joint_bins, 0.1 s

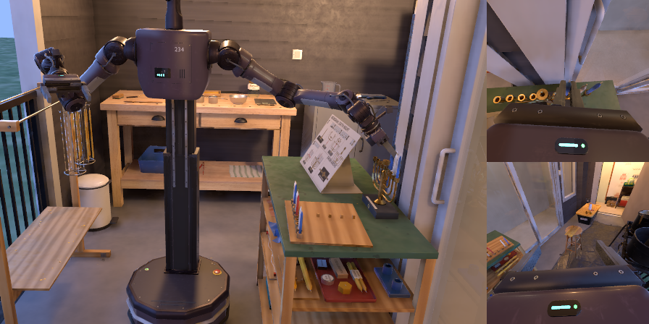R joints -8 44 36 130 -66 -3 -113, 493 -265 456, 77 54 -34, 58 -81 3, 110. L joints -14 56 43 65 -32 -57 -97, 322 865 261, 7 70 -71, 100 -10 -1, 8. Torso joints 893. Base. Camera 1841 309 725, -95 0 -33, -2 100 4

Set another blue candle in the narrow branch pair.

128 128 128 128 128 128 128 255 127 128 127 128 130 130 128 17 128 128 128 128
